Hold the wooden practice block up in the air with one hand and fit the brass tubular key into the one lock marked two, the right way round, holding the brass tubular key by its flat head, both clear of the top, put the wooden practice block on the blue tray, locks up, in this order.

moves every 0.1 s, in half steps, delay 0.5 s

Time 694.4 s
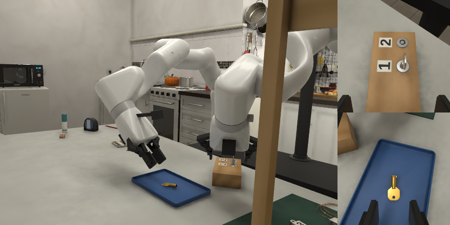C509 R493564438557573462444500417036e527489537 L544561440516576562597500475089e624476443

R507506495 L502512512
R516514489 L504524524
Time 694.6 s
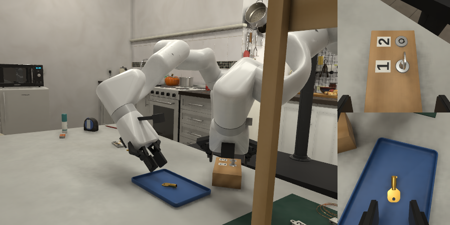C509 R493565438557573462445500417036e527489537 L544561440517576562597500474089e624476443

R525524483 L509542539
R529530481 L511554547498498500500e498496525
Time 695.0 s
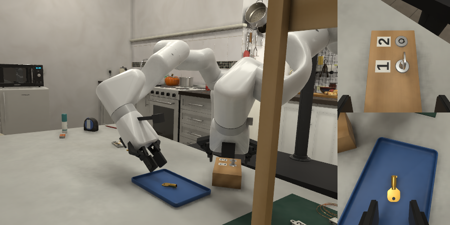C509 R494565438557573462444500417036e527489537 L544562441516576562597500475089e624476443

R507516495 L506532521
R504510497 L505518515
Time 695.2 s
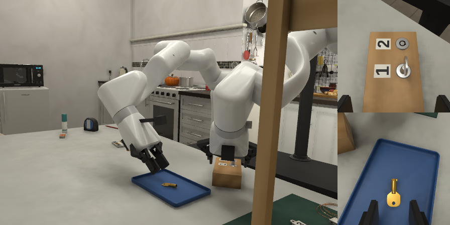C509 R496568436557572462445500417036e528490536 L545566445516576562597500474089e624475444

hold
R500502500
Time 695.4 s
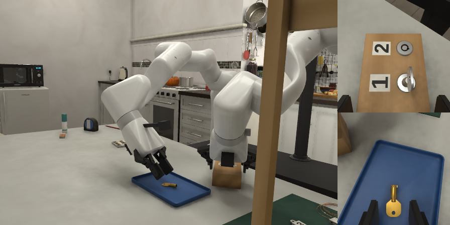C509 R499571434557572462445500417036e529491534 L546572450517576562597500475089e624475447

hold
R498500500500500500464 L500500500500500500460
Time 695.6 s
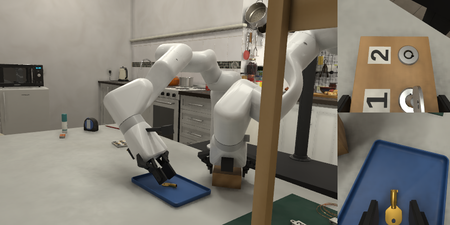C509 R500573433557572462445500417036e529491534 L547576453516577562597499475089e623475448

L500500500500500500460
R500500500 L500500500500500500460
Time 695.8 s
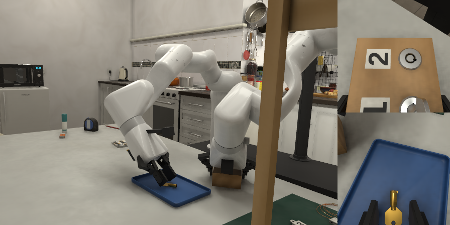C509 R500574433557573462445500417036e529491534 L548577454516577562597500475089e623475448

L500500500500500500460
R500498500 L500500500500500500490
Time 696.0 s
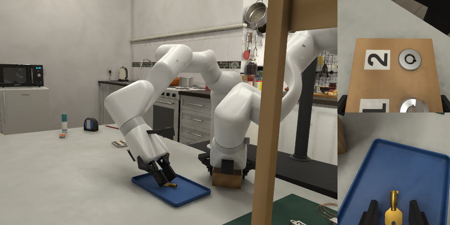C509 R500573433557573462445500417036e529491534 L547577454516577562597500475089e623475448

R500488500 L500490500500500500490
R500474500 L500476500500500500490
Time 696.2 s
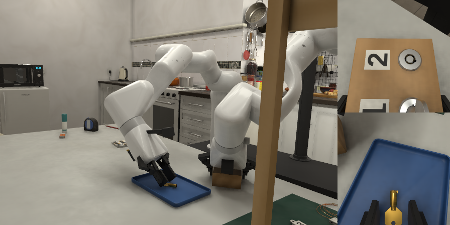C509 R500574433557572462445500417021e529492534 L547577454516577562597500475082e623475448

R500454500 L498452500
R500446500 L498438498
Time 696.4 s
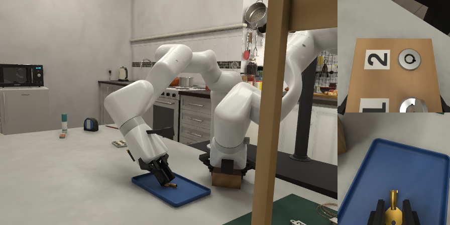C509 R500574433557573462444500417020e529492534 L547577454516577562597500475079e624475448

R500460500 L500454498
hold
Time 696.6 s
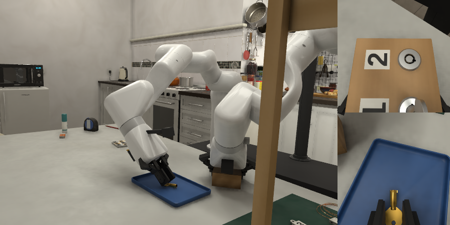C509 R500573433557572462445500417020e529491534 L548577454516577562597500475079e624475448

L500498500
R500500500
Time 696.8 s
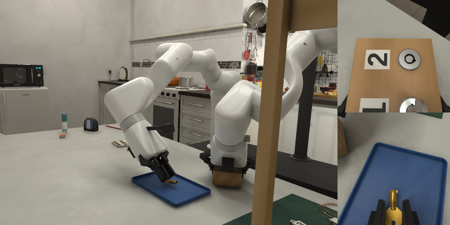C509 R500569433557572462444500417010e529489535 L548573454516577562597500475079e625473448

hold
hold
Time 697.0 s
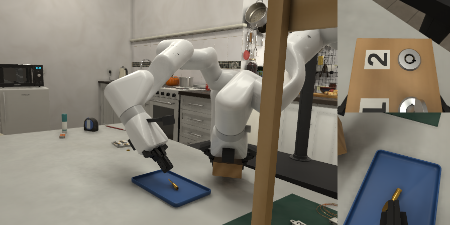C509 R500563433557573461444499417000e530488536 L547567454515577562597500475079e627472449

R500500500
hold
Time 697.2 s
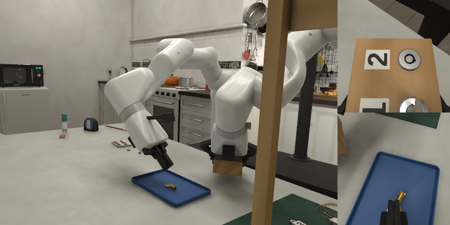C509 R500564433557573462444500417000e530488536 L548567454516577562597500475079e627472448

R500500500500502500510
R498500502500506500507
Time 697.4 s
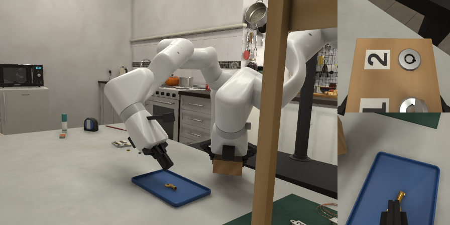C509 R500563433557573462445500417000e530488536 L548567454516577562597500475079e627472448

R499500506500514500514
R498500511500522500500
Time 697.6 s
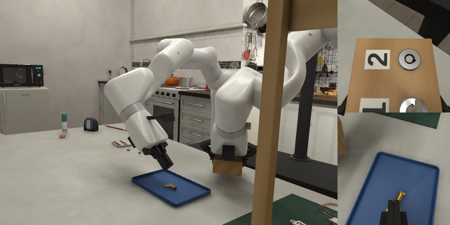C509 R500563433557573462445500417000e530488536 L548567454516577562597500475079e627472448

R496504513500528500518
R494504513500532500500
R495502515500532500510
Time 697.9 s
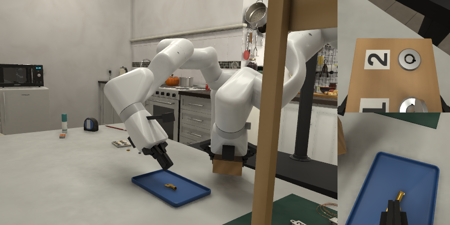C509 R500564433557572461444500417005e530487536 L547567454516577562597500475079e627472448

R497500515500530502500
R496502513500530502506
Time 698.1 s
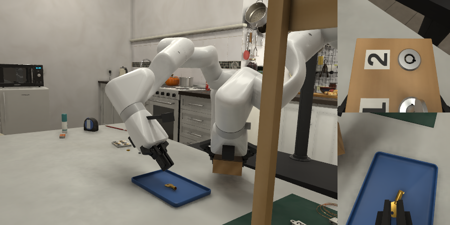C509 R500563434555572458439500421009e532483538 L548567454516577562597500475079e627472448

R498502511500526500500
R497502509500518500500
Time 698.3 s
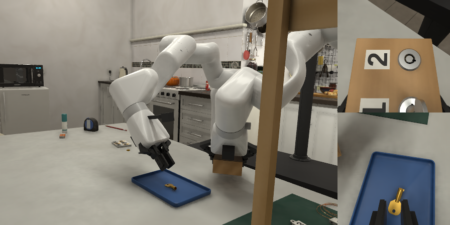C509 R499564435550572452431500428023e534479540 L547567454516577562597500475079e627472448

hold
R500500500
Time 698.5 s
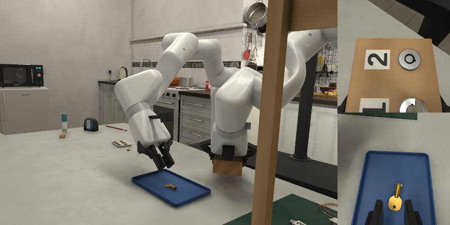C509 R499564437544572447423500436032e537476543 L547567454516577562597500475079e627472448

hold
hold
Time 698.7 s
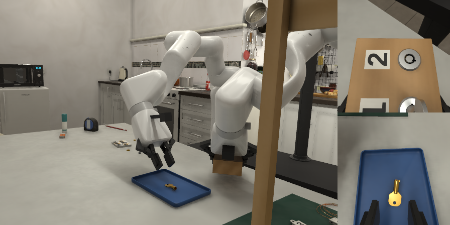C509 R498564438538572442416500445036e539473545 L547567454516577562597500475079e627472448

R504508491
R509518482
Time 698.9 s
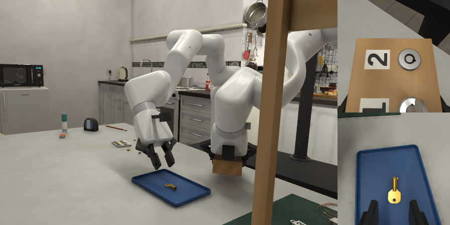C509 R498564439535572440413500450036e540472545 L547567454516577562597500475079e627472448

R517530472
R517532470
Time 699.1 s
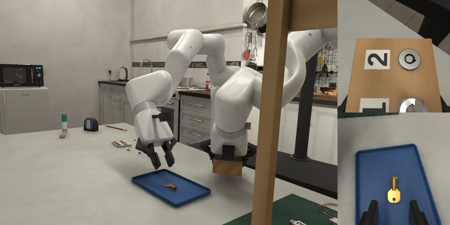C509 R498564439535572440413500450036e540472545 L547567454516577562597500475079e627472448

R517530472
R511526482
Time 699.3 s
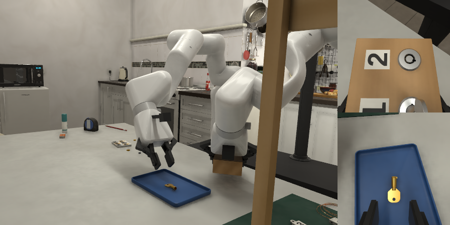C509 R498564439535572440413500450036e540473545 L548567454516577562597500475079e627472448

R502516489
R501510496
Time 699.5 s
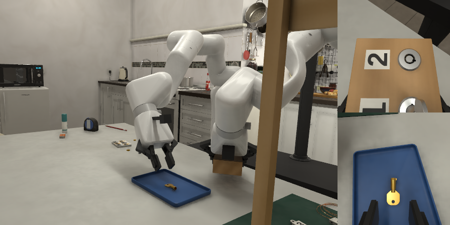C509 R499567437535573441414500450036e539474543 L548567454516577562597500475079e627472448

hold
hold
